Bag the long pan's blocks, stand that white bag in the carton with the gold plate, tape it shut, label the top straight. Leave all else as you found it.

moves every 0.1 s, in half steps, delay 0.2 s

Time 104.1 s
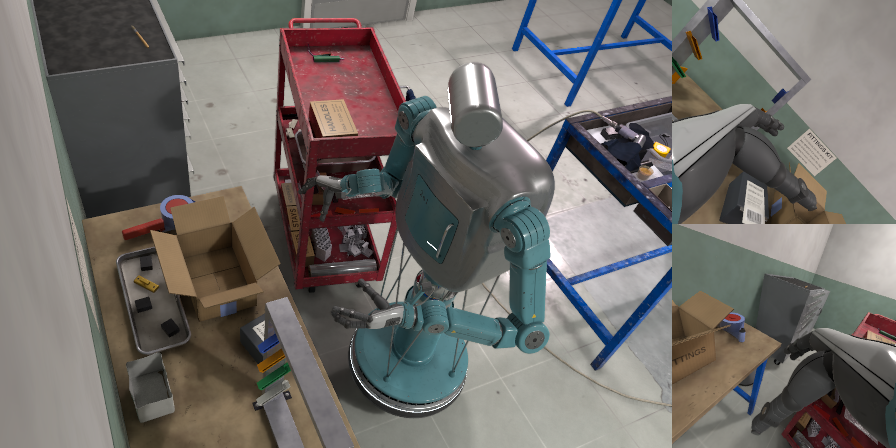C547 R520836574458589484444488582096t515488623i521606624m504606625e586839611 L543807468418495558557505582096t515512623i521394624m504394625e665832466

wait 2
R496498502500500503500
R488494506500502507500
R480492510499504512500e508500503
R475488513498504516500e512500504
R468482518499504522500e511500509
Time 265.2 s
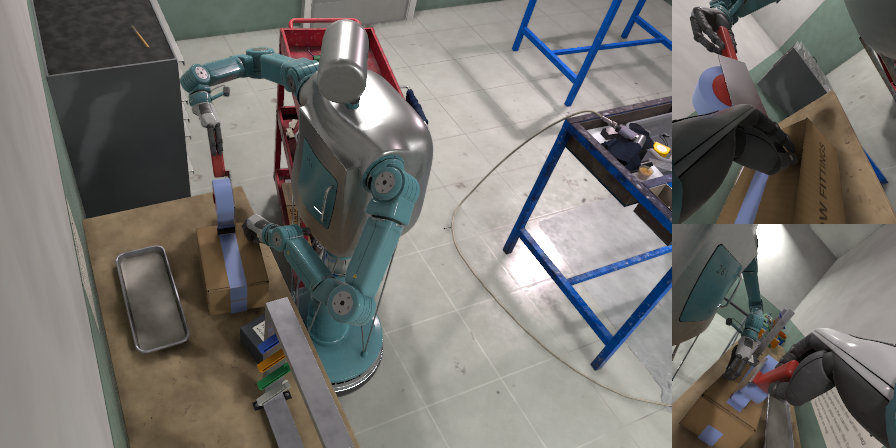C547 R446797585521588457524452415017t515531624i521562625m503562624e472783678 L478847545481596522568529432002t515461624i522444625m504444625e543802458

R493504522498498499500 Lt499510502
R496502509496498499500 Lt499510502
R499502504487500497500 Lt499511502
R499500504479500494500
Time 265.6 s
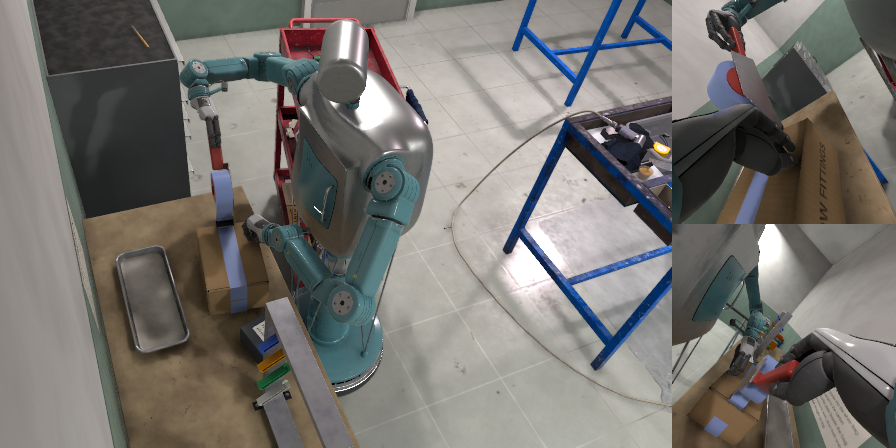C547 R444798593522586454525449417017t514531624i521562625m504563625e476786679 L478847545481596522568529432003t515462624i522444625m504444625e543802458

R499500504473500492500m500487494
R498498503472500491500e518534486
R498498503472500491500t508537482m500485493
R498498503473500492500
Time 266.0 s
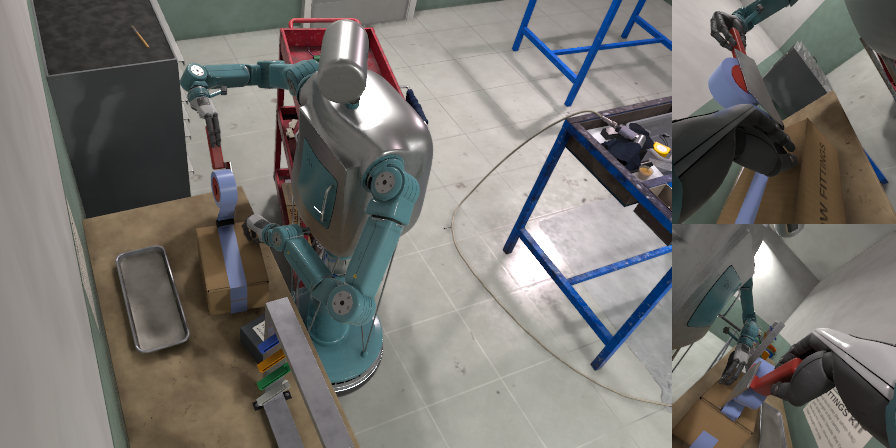C547 R444798594526575439522434428016t511532624i521561625m504564626e481795676 L478847545481596522568529432004t515463624i522444625m504444625e543802458

R499498504479500494500 Lt500510503
R499498502485500496500t510535483i498473487m500483492
hold
hold
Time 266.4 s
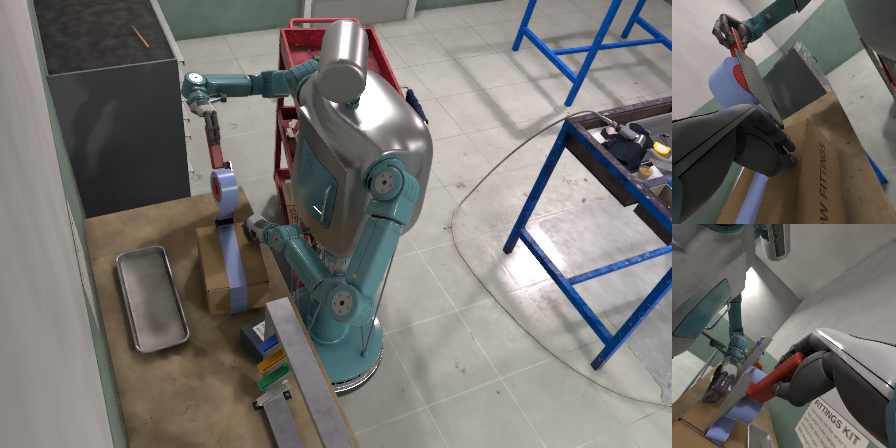C547 R444798594529564429518423439015t510533623i521562626m504565626e483799673 L478847545481596522568529432004t515463624i522444625m504444625e543802458

hold
hold
Rt510535483 Lt499510501
R503500500
hold
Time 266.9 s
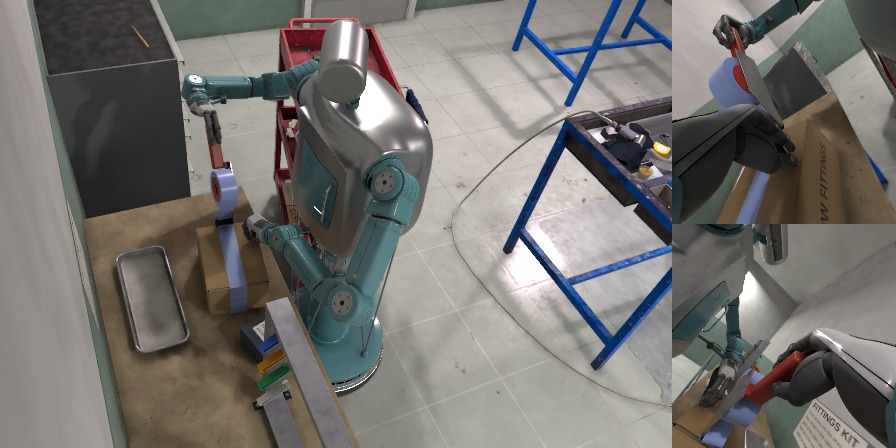C547 R444798594530562427518422441015t512533623i524561626m503565626e484800673 L478847545481596522568529432004t515463625i522444625m504444625e543802458

hold
hold
R494496511497502498500
R492496524497506498500
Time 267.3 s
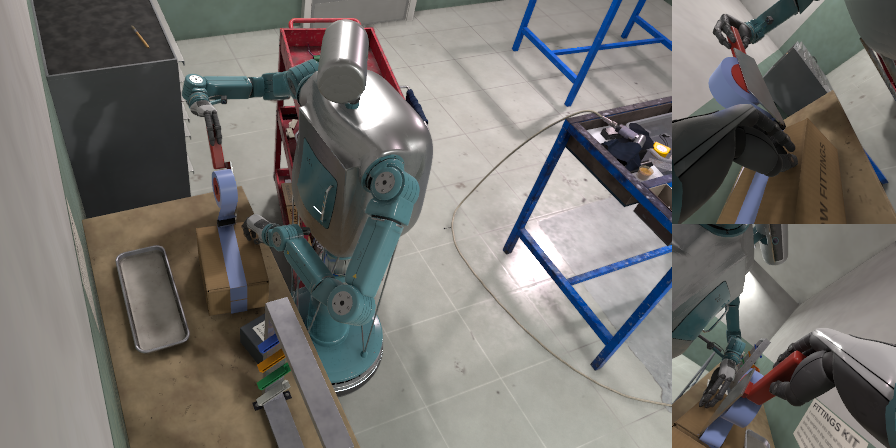C547 R444798594529562427518422441016t514532624i524562626m503564626e484801673 L478847545481596522568529432004t515463624i522444625m504444625e543802458

R489502534497510498500
R489512537495510496500
R492524524
R496534509494502498500e509510494 Lt499509502
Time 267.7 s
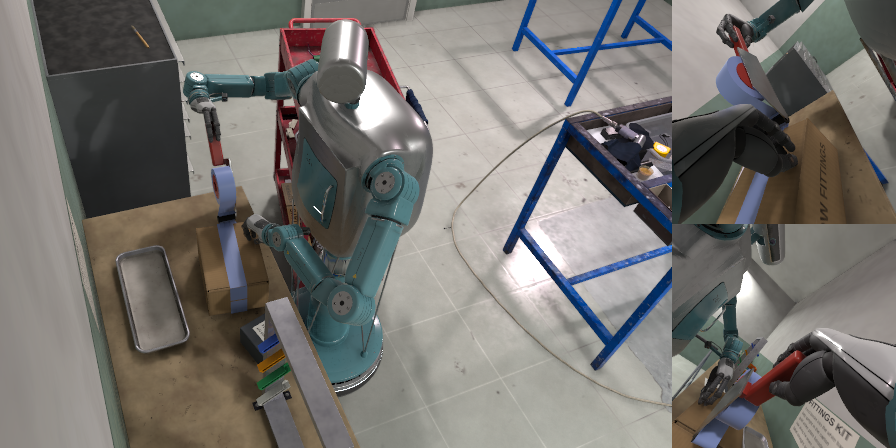C547 R443798599527561426515421440016t515532624i525562626m503564626e486801674 L478847545481596522568529432004t515463624i522444625m504444625e543802458

R500530500488500496500t508536483i495472486
R502520497482500494500
R502512494476500495500
R502508494474500495500
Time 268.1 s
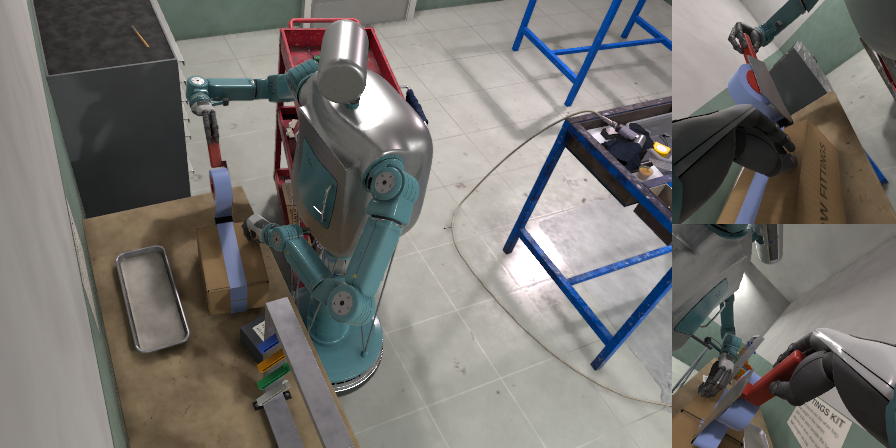C547 R441804602526557422512418443016t515532624i524562626m503564626e489803673 L478847545481596522568529432004t515463624i522444625m504444625e543802458

R504506495476500495500
R504502495482500494500t506539482m502488494 Lt500508502
R502500494 L502510497498498499500
R502498494490500497500i498474488 Lt501506502
